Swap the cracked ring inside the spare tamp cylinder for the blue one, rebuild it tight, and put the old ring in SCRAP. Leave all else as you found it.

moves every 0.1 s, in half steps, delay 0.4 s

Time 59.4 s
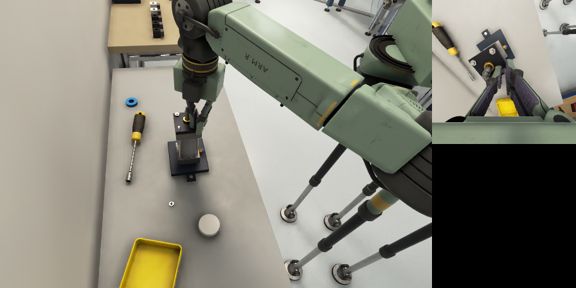C551 R497603348500600500599500489006e566554290

R502500501500608500500
R497502501500618500500
R499502502500618500500e488520498
R500500500500618500500e494510499
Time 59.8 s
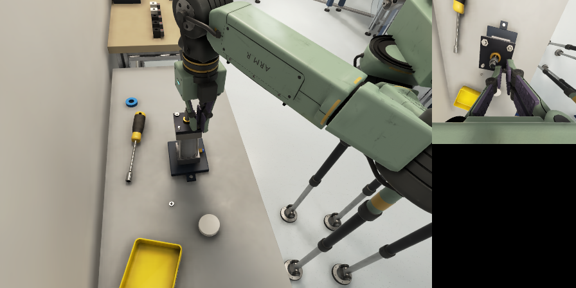C551 R498603348500600500594500534010e566554290

R500500500497618501500e499498502
R498502499499616502500e497504501
R500500500500618500500e502494501
R499500502500608500491
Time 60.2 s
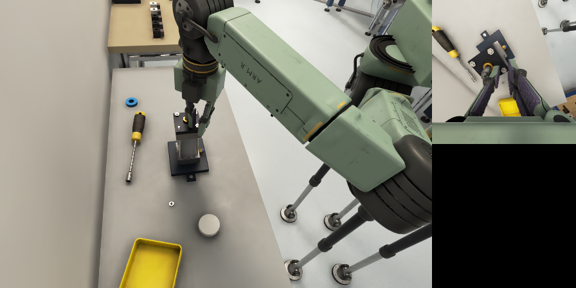C551 R498603348500600501582500442016e563563288

R501500503500572500500
R500500504500526500500
hold
hold
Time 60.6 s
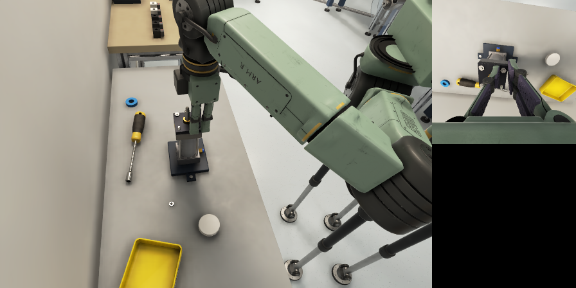C551 R498603348500600500508500400016e562563288

R500498500500500500500
R500498500500500500497
hold
hold
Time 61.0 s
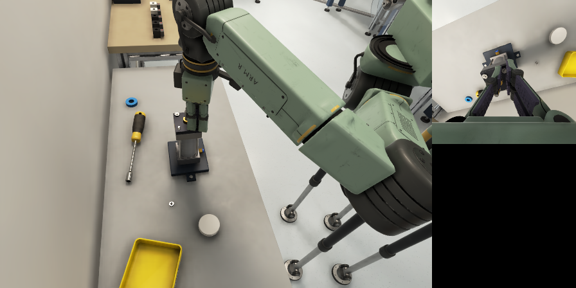C551 R498603349500600500486500401007e561565288

hold
hold
hold
hold
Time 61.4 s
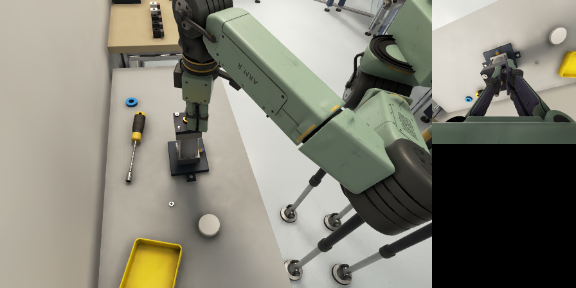C551 R498603349500600500486500401007e561565288

R497496501500450500500e512474502
R497496501500402500500
R498496499500382500500
R498496499500382500500
R498496499500380500500e511474506
R499496497500382500500e505490503
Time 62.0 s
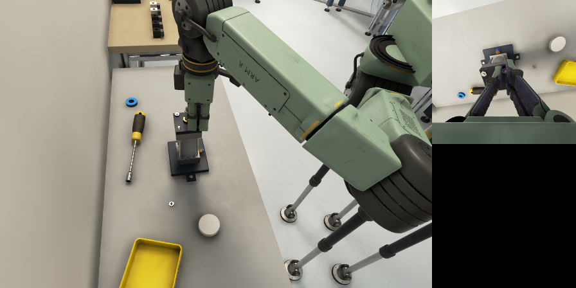C551 R498603349500600500512500401006e562563289

R499496497500382500500e502496501
R501496498500380500500e500500500
R501496498500380500500e501494503
R501496498500400500509e496508498
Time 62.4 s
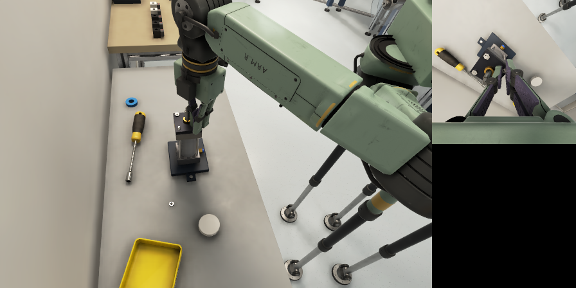C551 R497603349500600500590500456006e566554290

R503496499500480500500
R503496499500570500500e482544490
R502502501500610500500
R499502502500616500500e489518499
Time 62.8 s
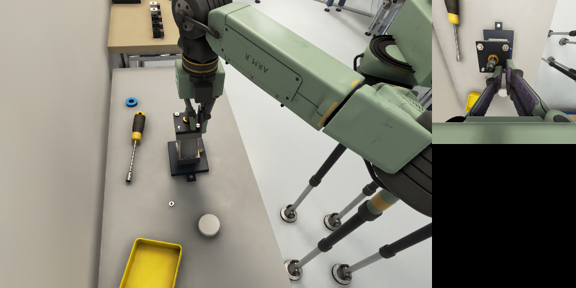C551 R497603348500600500592500539007e566555290

R500500500498616499500e497500501
R500500500499616502500e499496502
R499502502500618500500e496506500
R500500500500618500500e499498502
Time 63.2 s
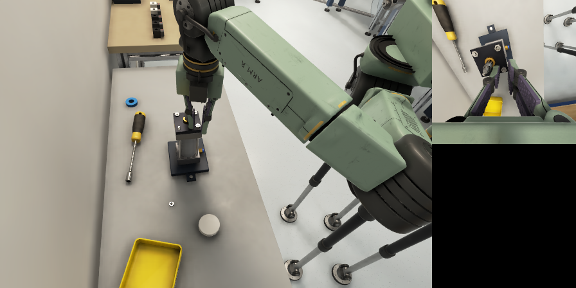C551 R498603348500600501596500472015e563562288

R499500502500618500500e499498502
R499500502499612502491e501494503
R499500502500568500500
R501500503500520500500
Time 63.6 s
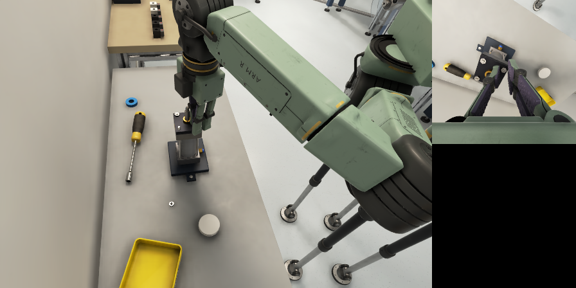C551 R498603348500600500540500409015e562562288

R501500503500456500500
R499500502500406500500e517458507
R498500499500386500500
R498500499500382500500e514468508
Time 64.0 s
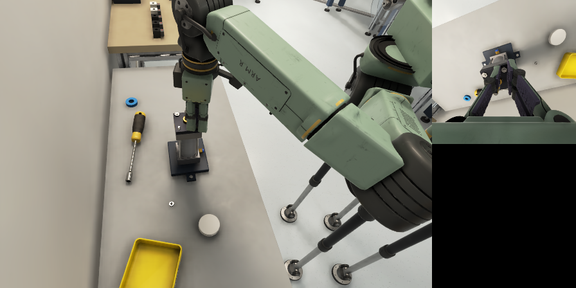C551 R498603349500600500489500401008e562562289

R498500499500382500500e506484506
R498500499500382500500e500500500
R499500497500380500500e502498501
R501500498500382500500e503500499
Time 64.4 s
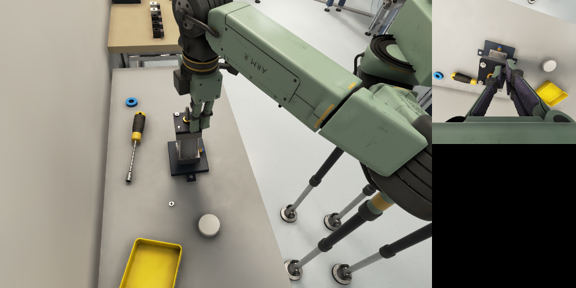C551 R498603349500600500562500422007e565554290

R501500498500382500500e501502498
R501500498500396500508e499504497
R503500499500478500500
R503500499500568500500
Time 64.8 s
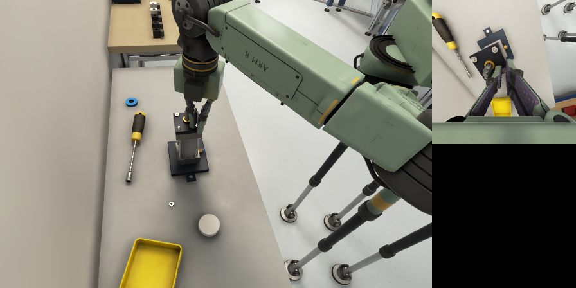C551 R497603348500600500599500487007e566553291

R500500500500610500500
R499500502500616500500e482538495
R499500502500618500500e491514500
R500500500500618500500e499496502
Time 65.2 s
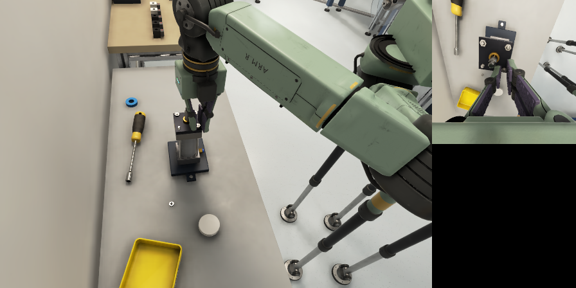C551 R498603348500600500599500516015e565558289

R500500500500618500500e500498500
R500500500500618500500e500500500
R499500502499618502500e497504501
R499500502499608502492e497502501
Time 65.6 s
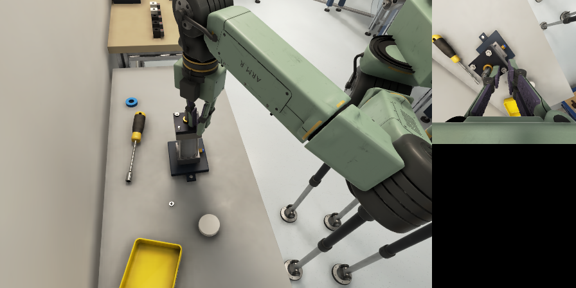C551 R498603348500600500582500443015e562562288

R499500502500570500500
R499500502500522500500
R499500502500458500500
R497500501500406500500e517460507
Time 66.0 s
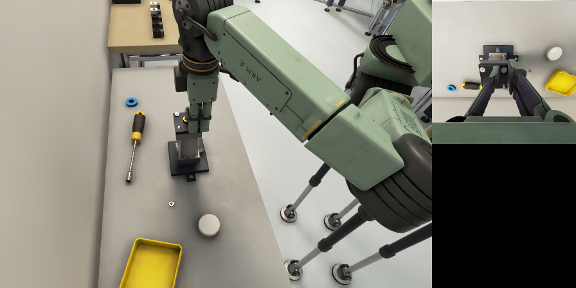C551 R498603348500600500499500400015e562562289

R498500499500382500500
R498500499500380500497
R498498499500382500500e508478507
R498498499500382500500e500500500
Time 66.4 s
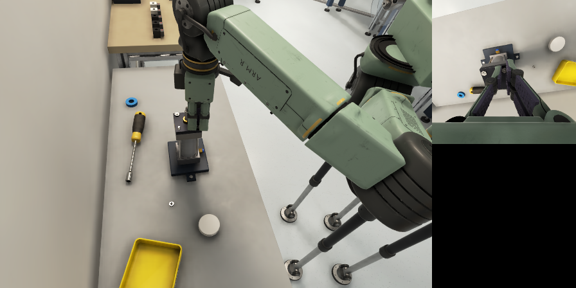C551 R498603349500600500521500402007e563559289

R499498497500384500500e501502498
R501498498500382500500e499506497
R501498498500380500500e501504498
R501498498500396500509e501504498
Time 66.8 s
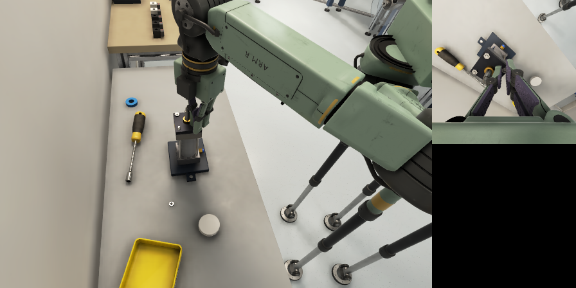C551 R497603349500600500590500457007e566554291

R503498499500480500500
R504500500500568500500
R502502501500610500500
R499502502500618500500e487528495
